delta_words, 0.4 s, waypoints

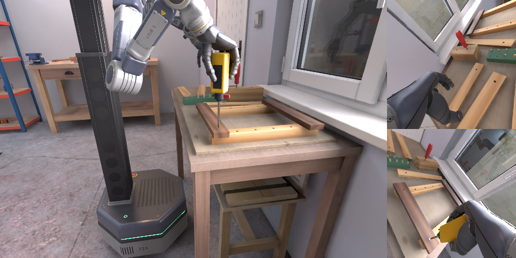R 68 89 604, 7 100 -1, 82 -5 57, 34, tips -5 17 121, 21 61 124, 5 70 124, -13 72 122, -27 65 109. L 71 127 1330, 0 100 0, -90 0 44, 60, tips 15 -9 125, 23 -84 126, 6 -84 125, -10 -40 66, -22 -39 59. Base. Camera 1065, -1 39 92, 100 2 0

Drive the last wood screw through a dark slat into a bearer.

R right 14 up 42 away 5 ccw 5 tipleft 2 close 12t510519499i499492497m499493499r500497499l500500500 L up 1 tipaway 0 open 1t500500500i500500500m500500500r500500500l500500500 B500500500
